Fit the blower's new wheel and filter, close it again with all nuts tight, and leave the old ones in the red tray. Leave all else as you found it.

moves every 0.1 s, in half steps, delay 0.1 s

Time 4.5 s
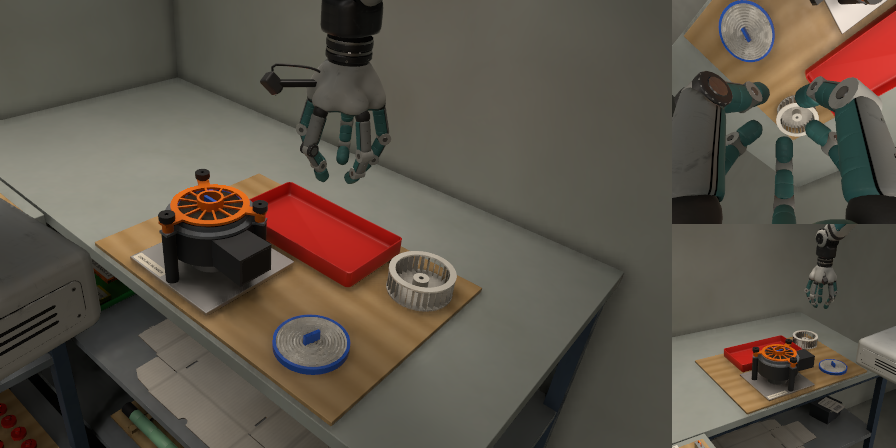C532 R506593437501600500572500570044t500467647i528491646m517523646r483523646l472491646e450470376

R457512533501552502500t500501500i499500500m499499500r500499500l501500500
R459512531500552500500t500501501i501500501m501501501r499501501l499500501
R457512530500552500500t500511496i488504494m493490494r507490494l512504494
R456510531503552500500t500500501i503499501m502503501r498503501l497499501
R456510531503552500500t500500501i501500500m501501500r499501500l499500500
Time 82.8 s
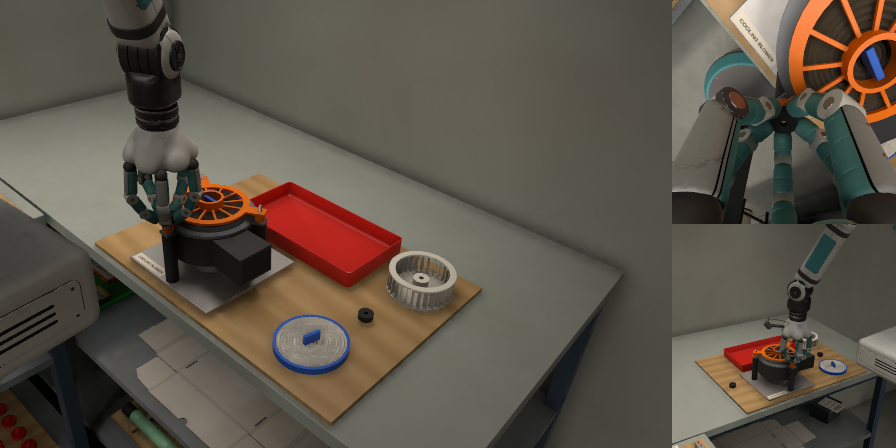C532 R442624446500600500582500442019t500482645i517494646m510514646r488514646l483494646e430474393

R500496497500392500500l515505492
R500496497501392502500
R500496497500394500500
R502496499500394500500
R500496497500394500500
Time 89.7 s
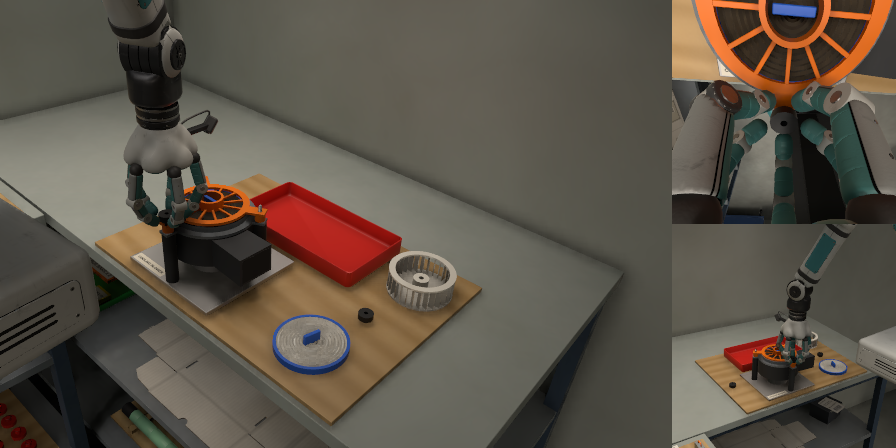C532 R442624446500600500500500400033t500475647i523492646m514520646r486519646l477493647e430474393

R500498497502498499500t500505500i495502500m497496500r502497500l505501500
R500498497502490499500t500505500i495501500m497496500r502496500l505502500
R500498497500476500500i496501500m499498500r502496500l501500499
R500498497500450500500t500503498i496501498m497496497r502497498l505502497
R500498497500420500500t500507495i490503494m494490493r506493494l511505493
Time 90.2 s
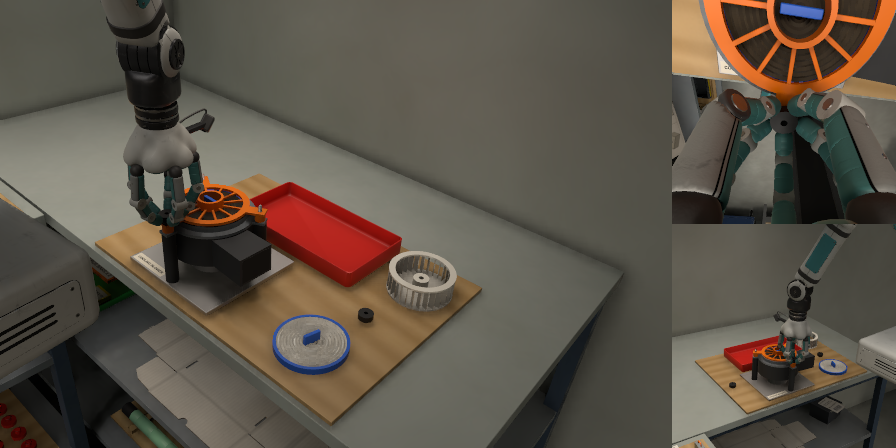C532 R442623446500600500509500400022t500482647i518495647m511516647r488515647l482493648e430474393

R500498497500402500500t500511493i485504490m490486490r510488490l517507490
R500498497500396500500i485504491l517507490
R502496496500394500500
R502496496500392500500i486503492
R502496496500392500500r509489493l515508491
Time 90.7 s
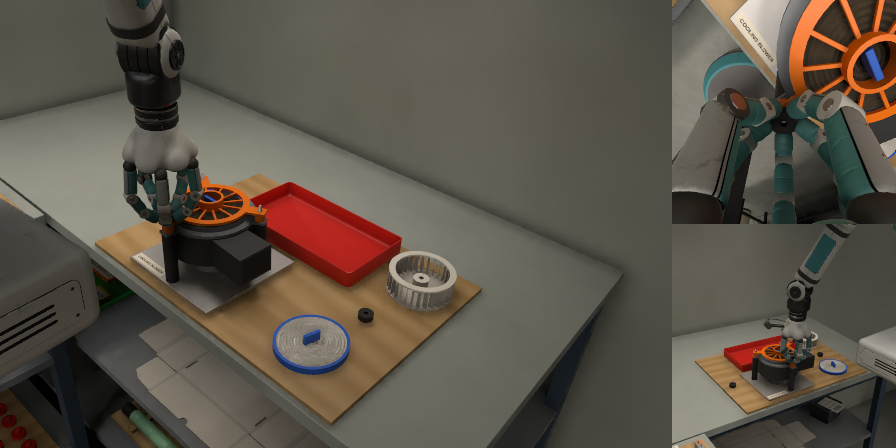C532 R442624446500600500587500451019t500483646i516495646m511514646r489514645l483493646e430474393

R502496496500394500500
R502496496500394500500
R502496496498394501500
R503496498498394501500
R502496499500394500500
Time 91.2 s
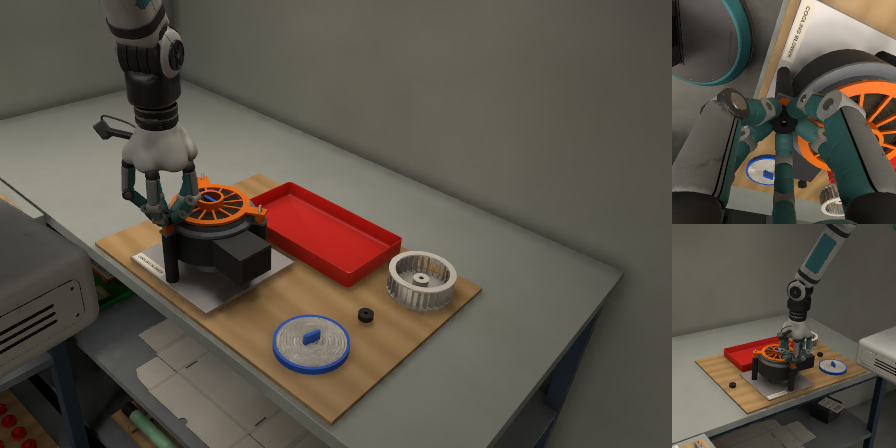C532 R441624446500600500588500547019t500483646i517495646m511514646r489514645l483494646e430474393

R502496499500394500500
R502496499500394500500
R502496499500394500500
R502496499501394502500
R502496499501392502500
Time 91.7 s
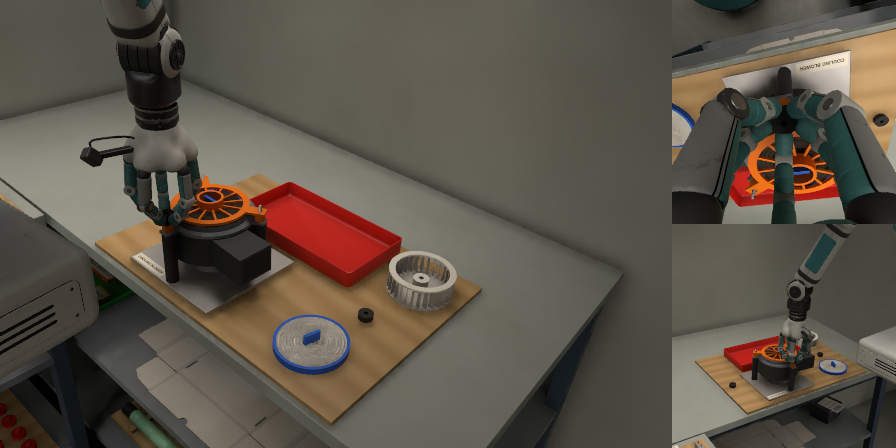C532 R441624445500600499519501598019t500483646i517495646m511514646r489514646l483494646e430474393

R502496499500392500500
R502496499502394499500i485503492m489489492r509489492l515509491
R502496499502394499500
R502496499500394500500
R502496499500394500500
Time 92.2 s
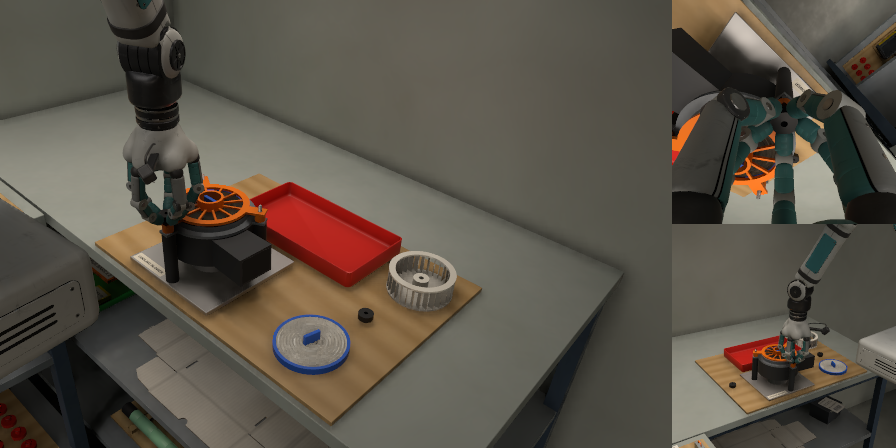C532 R442624445500600500421500562020t500483646i517495646m511515646r490515646l483494646e430474393

R500496497500394500500
R500496497500394500500
R500496497500394500500
R500496497500392500500
R500496497500392500500
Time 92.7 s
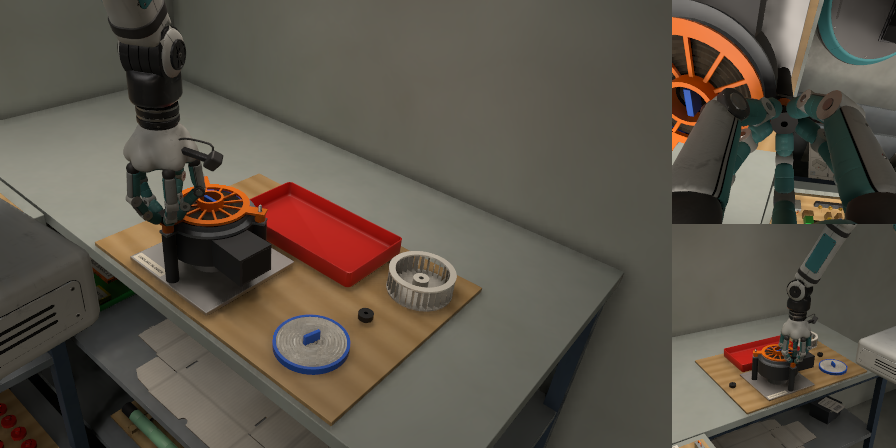C532 R442624446500600499405500468020t500483646i517495646m511515646r490515646l483494646e430474393

R500496497500394500500
R500496497501400502500
R500496497501434502500i485502492m488488491r509488492l515508491
R500496497502474499500
hold
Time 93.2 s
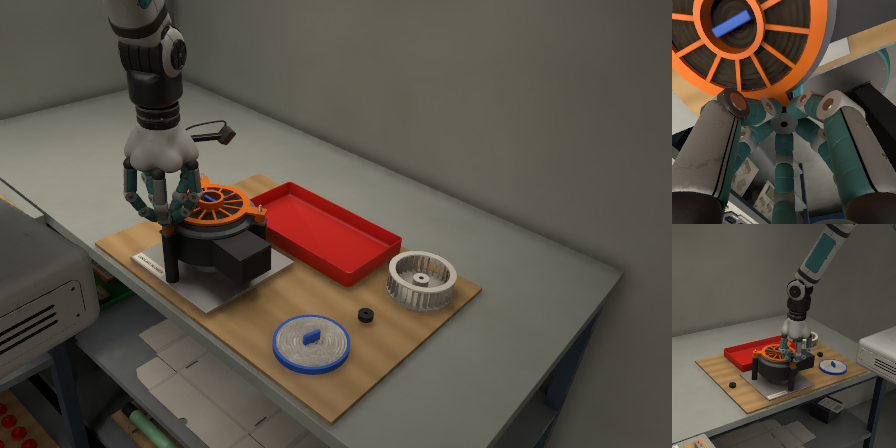C532 R442624446500600500456500410020t500483646i516495646m511515646r490515646l483494646e430474393

R500496497500500500500
hold
Rt500508496i488502494m490491493r507490494l512507493
Rt500503499i495501498m496496498r503496498l505503498
Rt500499500i501500500m501500500r500501500l499500500
R500496497500502500500
R500498497500506500500t500499499m500501499r500500499
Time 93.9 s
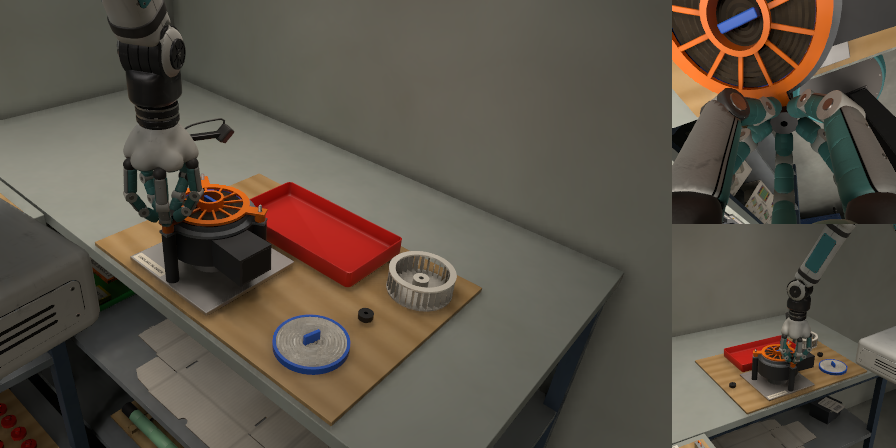C532 R442623446500600500457500410022t500482646i517495646m512515647r489516646l482494647e430474393

R500498497500540500500i500499499m500501499r500500499l500500499
R500498497500580500500t500498500i502499500m501502500r498502500l498499500
R500498497502600499500t500496500i504499500m502504500r497503500l496499500
R500498497502604499500t500496500m501503500r497503500
R499498496500604500500i503499500m501502500r499502500l497499500
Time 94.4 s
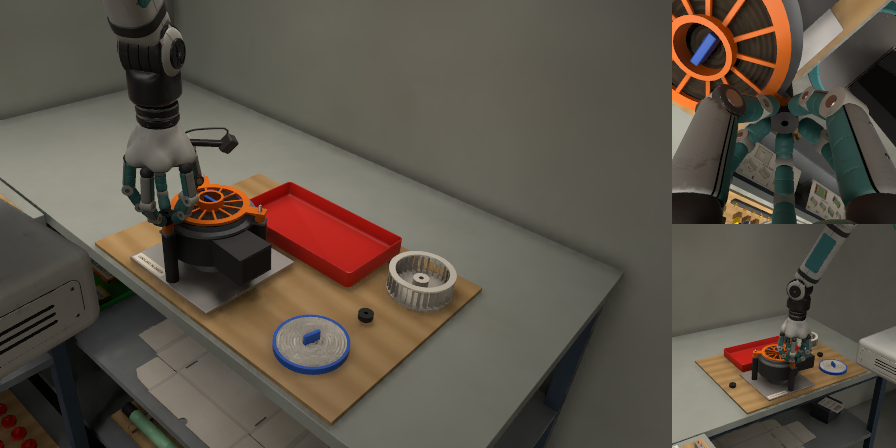C532 R442623446500600500419500441028t500479646i520494646m513518646r487518646l480493646e430474393

R500498497501604502500
R500498497500604500500t500499501r500500501
R502498496500604500500i501499500l499500500
R500498497500604500500
R500498497500604500500
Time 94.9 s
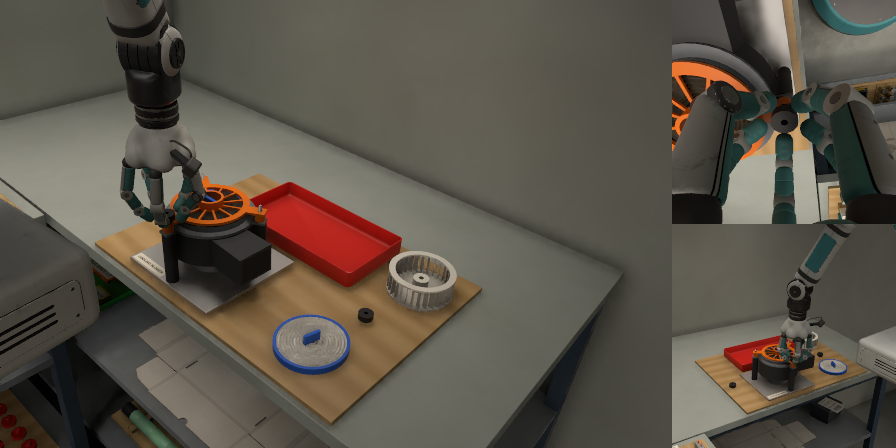C532 R442623446500600500406500534033t500476646i523493646m514520646r486520647l477492646e430474393

R500500497500604500500
R500500497500604500500
R500498497500604500500
R500498497500604500500
R500498497502604499500
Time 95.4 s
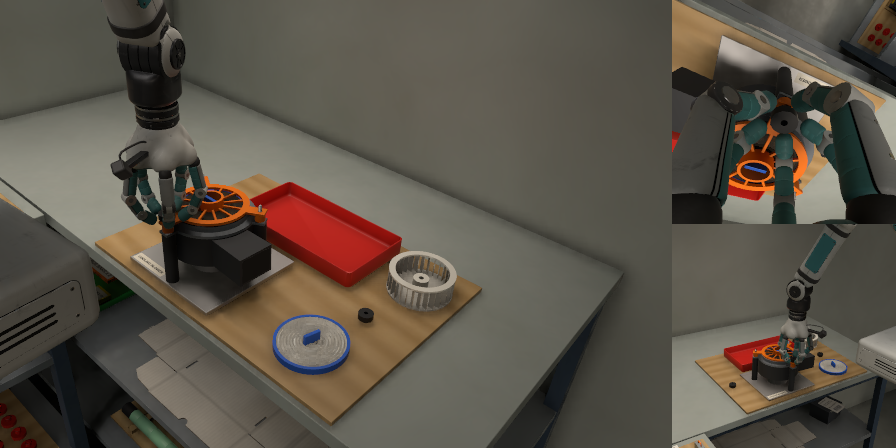C532 R442623446500600499485501599033t500475647i523492646m514520646r486520647l476492646e430474393

R500498497502604499500
R500498497501604502500
R500498497501604502500
R502498496500604500500
R500498497500604500500
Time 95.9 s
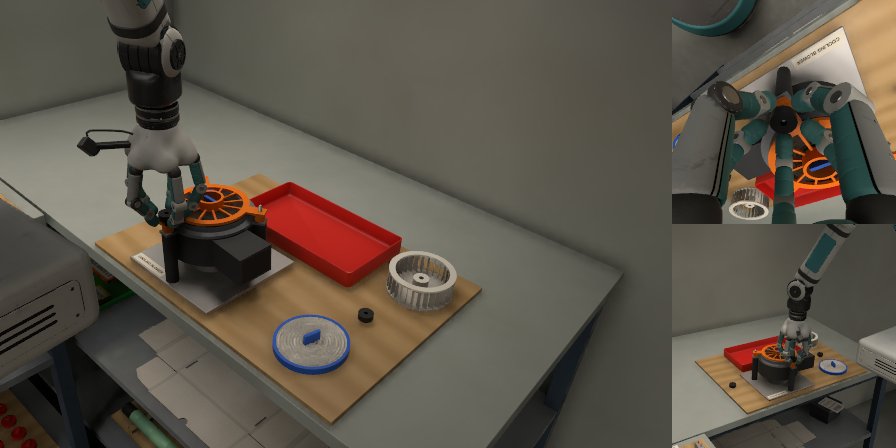C532 R442624446500600500566500575033t500475647i523492646m514520646r486520647l476492646e430474393

R500498497500604500500
R500498497500604500500
R500498497500604500500
R500498497502604499500
R500498497502604499500
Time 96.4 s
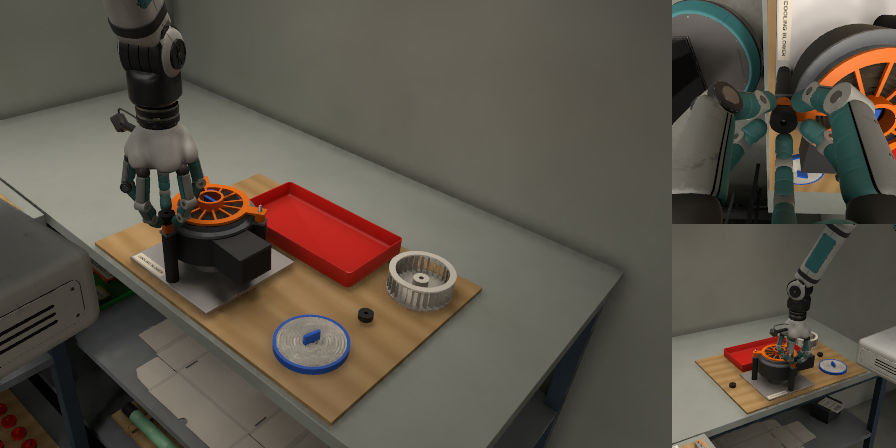C532 R442623446500600499599500487033t500475647i523492646m514520646r486520647l476492646e430474393

R500498497500604500500
R500498497500604500500
R500500497500604500500
R500498497500604500500
R500498497502598499500
